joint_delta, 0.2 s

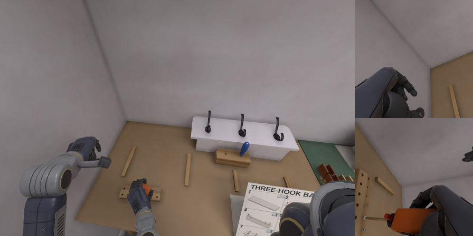R joints 18 -6 -83 82 -77 -55 43, 371 78 1026, 65 -31 -69, 66 67 33, 35, tips 2 18 123, 22 66 124, 5 70 124, -12 63 121, -28 68 109. L joints 67 15 -69 128 8 -80 10, 459 213 1216, 26 0 -97, -97 -1 -26, 13, tips 15 -27 124, 15 -67 126, 6 -43 74, -10 -41 66, -22 -39 60. Torso joints 845. Base. Camera 111 -15 1708, 69 -14 -71, -20 -98 0

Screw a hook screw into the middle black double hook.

R502501498499503501500485t507540487i499482494m500488495r500499499l500499500 L499501501500501500501501t500500500i500500500m500500500r500500500l500500500 B500500500
